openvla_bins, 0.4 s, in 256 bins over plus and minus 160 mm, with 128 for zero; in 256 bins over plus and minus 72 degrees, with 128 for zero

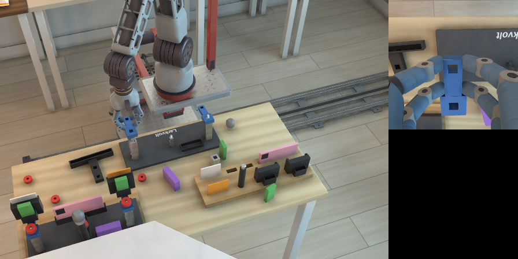R -229 -27 1590, -1 67 74, 94 -25 24, 16, tips 18 -17 146, 18 16 146, -18 16 146, -18 -17 146. Base. Camera 1311, 0 -67 -74

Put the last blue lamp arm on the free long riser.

128 133 133 128 129 127 3 128 128 128 128 128 128 128 128 128 128 128 128 128 128 128
